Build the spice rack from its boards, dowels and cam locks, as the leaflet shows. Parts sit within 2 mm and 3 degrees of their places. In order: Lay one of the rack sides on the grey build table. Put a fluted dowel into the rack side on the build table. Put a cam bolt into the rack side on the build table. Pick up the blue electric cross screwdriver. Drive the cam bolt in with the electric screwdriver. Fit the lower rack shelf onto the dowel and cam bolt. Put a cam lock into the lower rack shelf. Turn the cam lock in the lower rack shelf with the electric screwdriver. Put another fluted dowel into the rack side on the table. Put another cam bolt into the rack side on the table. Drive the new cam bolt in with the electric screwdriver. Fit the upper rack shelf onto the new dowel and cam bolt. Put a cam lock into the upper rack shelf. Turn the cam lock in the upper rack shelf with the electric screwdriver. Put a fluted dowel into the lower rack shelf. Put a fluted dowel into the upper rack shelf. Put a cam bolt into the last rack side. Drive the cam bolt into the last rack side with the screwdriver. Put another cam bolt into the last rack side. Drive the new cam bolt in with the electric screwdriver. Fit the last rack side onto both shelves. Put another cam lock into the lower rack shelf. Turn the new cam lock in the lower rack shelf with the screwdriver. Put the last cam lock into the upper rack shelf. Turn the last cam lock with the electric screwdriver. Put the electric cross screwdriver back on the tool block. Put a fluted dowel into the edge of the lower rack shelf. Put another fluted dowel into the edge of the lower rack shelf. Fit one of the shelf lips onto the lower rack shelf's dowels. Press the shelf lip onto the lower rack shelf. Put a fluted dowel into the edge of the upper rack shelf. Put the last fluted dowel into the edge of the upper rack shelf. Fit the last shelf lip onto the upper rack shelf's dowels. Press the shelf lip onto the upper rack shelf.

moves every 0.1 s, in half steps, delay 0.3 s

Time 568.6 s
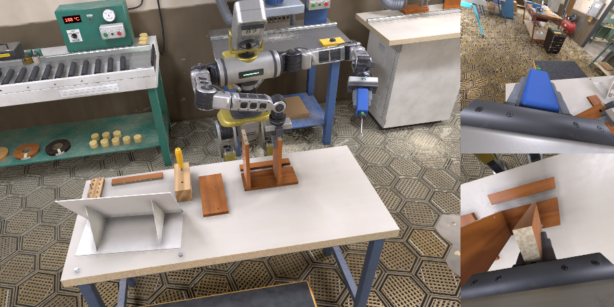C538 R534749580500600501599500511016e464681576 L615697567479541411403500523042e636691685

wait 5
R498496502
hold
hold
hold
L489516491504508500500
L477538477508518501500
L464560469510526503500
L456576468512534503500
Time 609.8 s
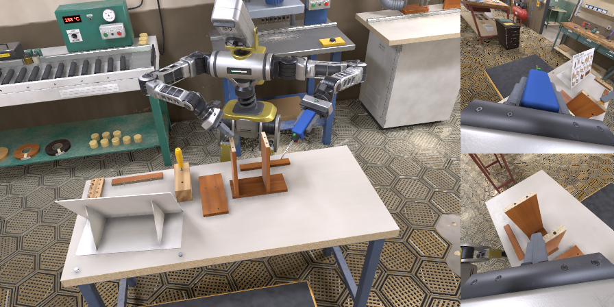C538 R487724569569570480473499404000e397689629 L551696536440541431425500566042e626691629

hold
hold
R500548500
R500556500
R500554500
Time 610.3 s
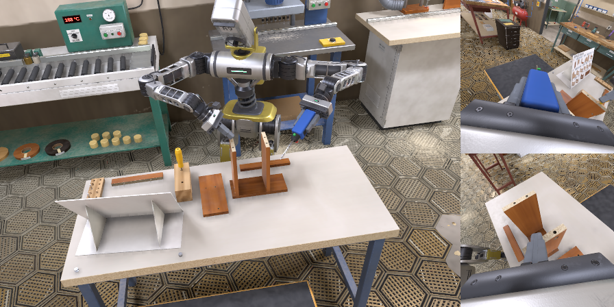C538 R487725569570568479473498404000e397691630 L551696536440541431425500566042e626691629

hold
hold
R500548500
R500540500
R500528500
R500518500
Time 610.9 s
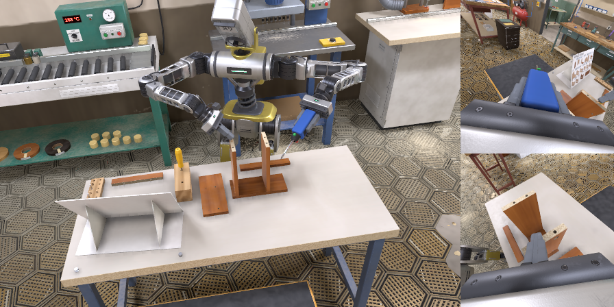C538 R487726569571567479473498404000e397692630 L551696536440540431425500566042e626691629

R502510499
R502508499
hold
hold
R498486501501500502520
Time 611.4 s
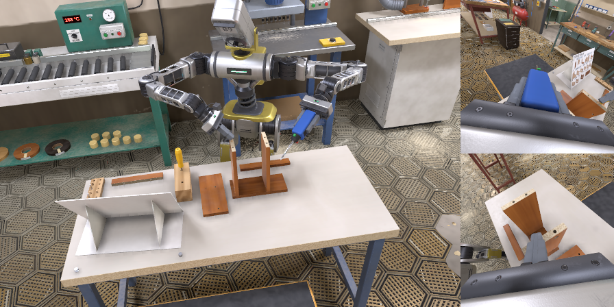C538 R487726569569570481473500404000e397691630 L551697535440541431425500566042e626691629

R488462503501502502500e496470506
R460450503500506500500
R431460504499512498500
R408494500499522496500
R393530497498528494500
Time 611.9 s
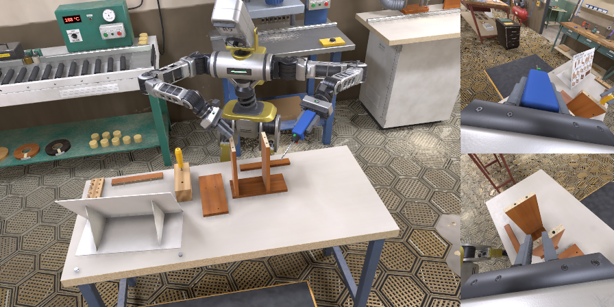C538 R485720569568570480472500404020e397688630 L551697535440541432425500566042e626691629

R389548496497532497500
R387550497498534501500
R387552497499536503500
R387554497499538503500e471510569
R387552497499540503500e477504563
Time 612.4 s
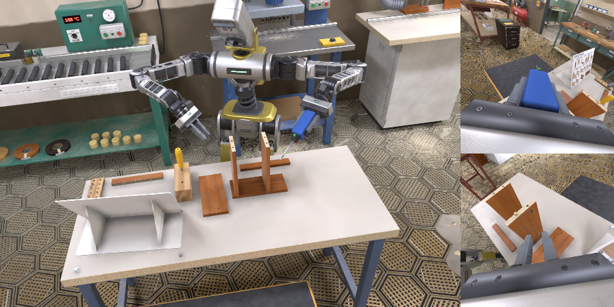C538 R457724568563568462449499414020e384690647 L551697535440541432425500566042e626691629

R385552498500542504500
R385554498500542504500
R386554500498542505500
R384554500498542505500
R384554500499542503500
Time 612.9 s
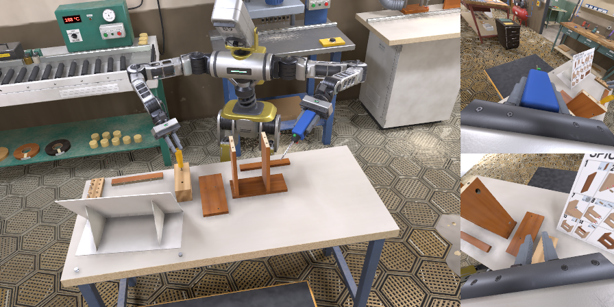C538 R425739567542569441421497439020e376693665 L551697535440541432425500566042e626691629

R385554502499542503500
R385554502499544503500
R386552504498544501500e500504504
R384552507497544499500e501508502
R383550507499544498500
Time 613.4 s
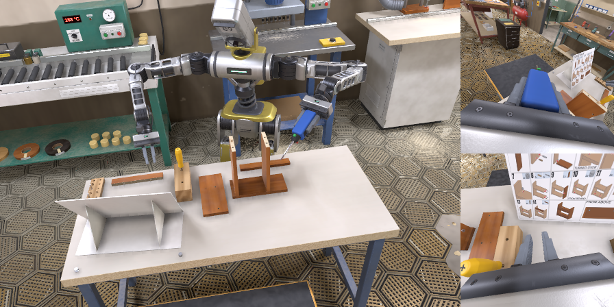C538 R393754568513569429403493475020e374696675 L551697535440541432425500566042e626691629

R384550511501546497500
R383548514499548498500
R384546517499550496500
R392542521500550494500
R402536523502548493500e508518476
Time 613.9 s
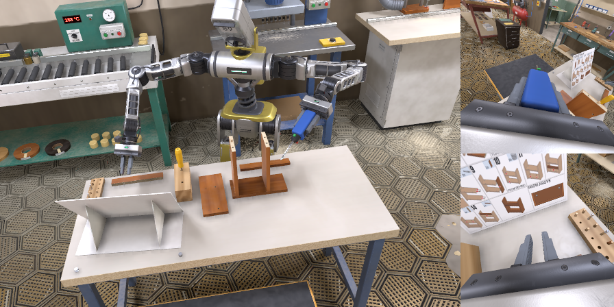C538 R361768570483569429402495518020e375700675 L551697535440541432425500566042e626691629

R421528522500542496500e506514478
R443518520501534497500e506512483
R470510512501520497500
hold
hold
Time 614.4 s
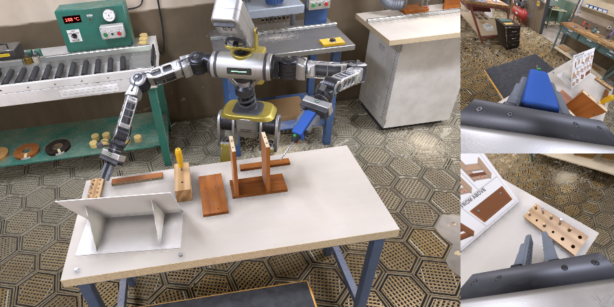C538 R335778576459570442418500558020e377706669 L551697535440541431425500566042e626691629

hold
hold
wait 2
R487504484
R472508468
R467516459
